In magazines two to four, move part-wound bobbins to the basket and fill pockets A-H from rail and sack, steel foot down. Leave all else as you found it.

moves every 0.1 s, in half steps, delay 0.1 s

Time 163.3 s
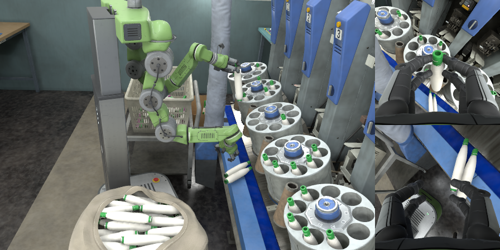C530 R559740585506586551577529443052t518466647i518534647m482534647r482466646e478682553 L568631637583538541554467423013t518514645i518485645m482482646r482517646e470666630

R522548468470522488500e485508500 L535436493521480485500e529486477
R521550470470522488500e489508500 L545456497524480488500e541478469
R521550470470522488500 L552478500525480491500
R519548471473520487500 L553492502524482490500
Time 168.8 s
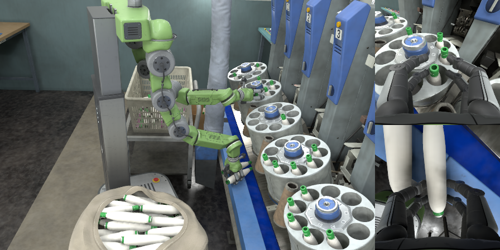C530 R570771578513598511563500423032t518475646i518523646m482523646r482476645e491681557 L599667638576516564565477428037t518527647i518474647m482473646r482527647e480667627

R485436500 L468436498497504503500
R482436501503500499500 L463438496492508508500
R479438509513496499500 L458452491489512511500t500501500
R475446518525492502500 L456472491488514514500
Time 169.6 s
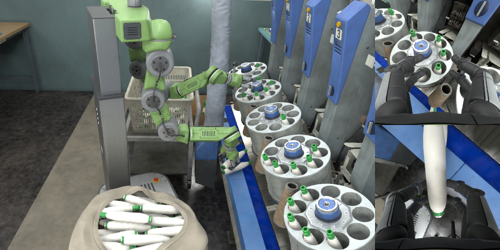C530 R561751586506592539570524433032t518475646i518523646m482523646r482476645e482681554 L582656633581538545555476420054t518535647i518465647m482465646r482535647e469669631

R477480536531486509500 L459522490489516517500
R475476535534486507500 L460526492487516516500
R476474531534486507500 L462528493487516516500
R477472529532486507500 L462530493489516517500
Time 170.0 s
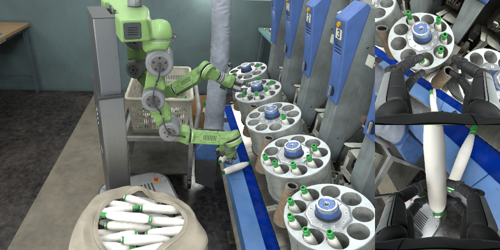C530 R556746595496579561575543449032t518475646i518523646m482523646r482476645e483680553 L574662631580552530548475416054t518535647i518465647m482465646r482535647e463671635

R480468528533486505500 L464532494489516517500
R481466525533488503500 L464532494487516516500
R482462523534488501500 L462534493487516516500
R482458523535488499500 L462534493489516517500
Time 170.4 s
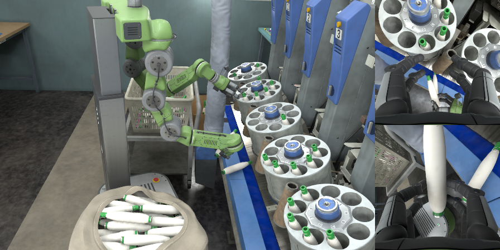C530 R552738601487562578578555469032t518475646i518523646m482523646r482477645e485680553 L566670628576564515540472413054t518535647i518465647m482465646r482535647e457673638

R483458521535488499500 L462532493489518517500
R483456521535488499500 L462534493487518516500
R482456518533488498500 L460536492487516516500
R480456518533488498500 L459534494487516516500
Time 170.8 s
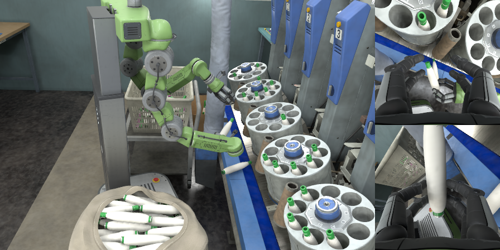C530 R548728606481540589580559491032t518475646i518523646m482523646r482477645e487680552 L557678626568573499532469411054t518535647i518465647m482465646r482535647e451674641

R481456516536488497500 L459532494488518514500
R483460515533488498500 L462532493489516515500
R490474509520492499500 L476520495494510510500
hold
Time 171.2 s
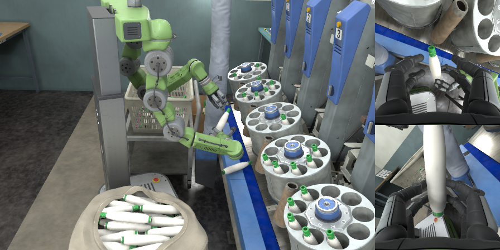C530 R545720609474521594581558510032t518475646i518523646m482523646r482477645e489679552 L550685624560579486525465410054t518535647i518465647m482465646r482535647e447675643

hold
hold
L512520503496494498500t500497500i500503500m500503500r500497500
L526540504494490500500t500492500i500509500m500508500r500491500
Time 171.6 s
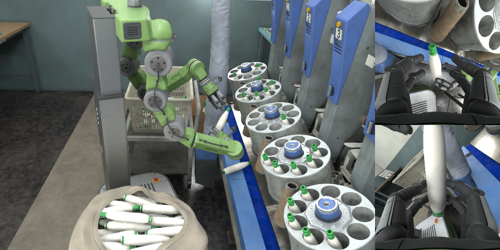C530 R545719609474520594581558510032t518475646i518523646m482523646r482477645e489679552 L551687625560579486527464411053t518534647i518465647m482466646r482534647e447675643

L531548504491488501500t500488500i500512500m500512500r500488500
L529544503492488499500t500488500i500513500m500512500r500488500
L516528504t500488500i500513500m500512500r500488500
Lt500497500i500502500m500502500r500498500
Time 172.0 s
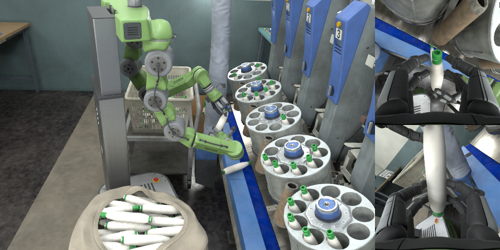C530 R545720609474521594581558510032t518475646i518523646m482523646r482477645e489679552 L557696625561578487533460415025t518520647i518479647m482478647r482522647e448677643

L497498501t500496498i500507497m500507498r500492497
R497498501501500498500m500477491r500522492 Lt500492496i500513494m500514494r500485493
Lt500486494i500521491m500522491r500477490
R498498499 Lt500489496i500516494r500479492
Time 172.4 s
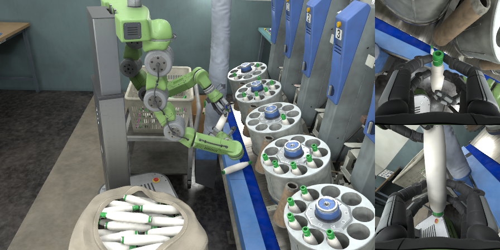C530 R545720609474521594581557510032t518475646i518523646m482523646r482477645e489679552 L557696625561578487533460415012t518515644i518486644m482481645r482519646e448677643

Rt500514496i500482494m500482494r500516495 Li500515493r500478491
Rt500505499i500494499m500494499r500506499 Lm500521492
Rt500499500i500501500m500501500r500499500
Rt500499500i500501500r500499500 Li500515494
Rt500498500i500501500m500501500r500498500
Rt500498500i500501500m500501500r500498500
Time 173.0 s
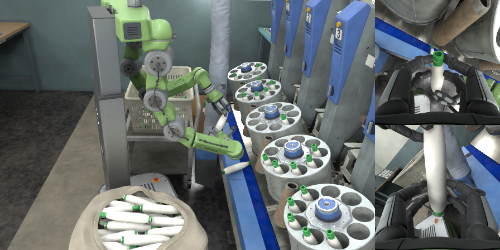C530 R545719609474521594581557510036t518473646i518526646m482526646r482475646e489679552 L557696625561578487533460415012t518515645i518487644m482481645r482519646e448677643

Rt500494500i500506500m500506500r500494500
Ri500509500m500509500r500493500
Rt500495500m500509500
Ri500504500m500505500r500496500
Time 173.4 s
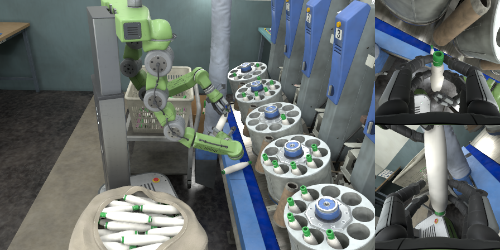C530 R545719609474520594581557510048t518468646i518532646m482532646r482469646e489679552 L557696625561578487533460415012t518515645i518487644m482481646r482519646e448677643

Rm500501500
Rm500499500
R500498494
R509492463
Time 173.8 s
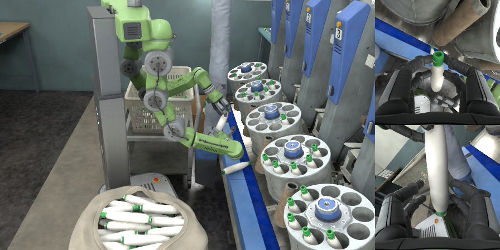C530 R545719608474520594581557510052t518466646i518534646m482535646r482467646e489679552 L557696625561578487533460415012t518515645i518487644m482481646r482519646e448677643

R520486430496502500500 L501492503
R522488431485508500500 L509462519504494500500
R518498447474512500500e485502494 L520428536509488499500
R515510469470514500500e481506499 L523412544512488498500
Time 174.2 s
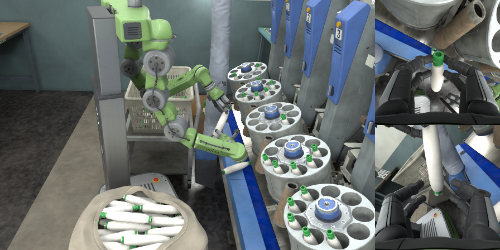C530 R549718595479530593581558500052t518466646i518534646m482535646r482467646e489678550 L560688629562578492537462415012t518515645i518487644m482481646r482519646e453675643

R515516485470514500500e484504502 L522408546512488498500
R514522497470512500500e487502505 L520410545512486498500
R514526503469512502500e489504506 L520412545512486498500
R512526507469512502500 L518412544512486498500
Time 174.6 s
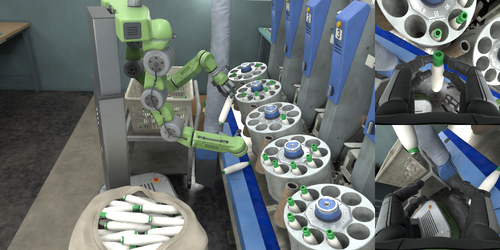C530 R553724593487551585579557478052t518466646i518534646m482535646r482467646e486679551 L565668640563577505544469416012t518515645i518487644m482481646r482519646e465667642

R511528509470512500500 L516410545512486498500
R510532513470514500500 L515410547512486498500
R508534512470516500500 L513412547513486499500
R504534510470516499500 L511412546514486497500
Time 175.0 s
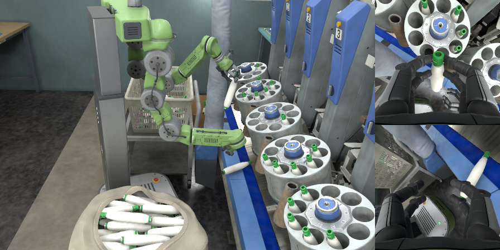C530 R556732595494569572575550458052t518466646i518534646m482535646r482467646e483680552 L569649650563576519553476418012t518514645i518487644m482481646r482519646e476657642

R502536510471516497500 L512412548515486495500e545450501
R501538509471518497500 L518414551517484496500e549452501
R501538509471518497500 L524418551519484495500
R501538509472518495500 L534428549523482492500
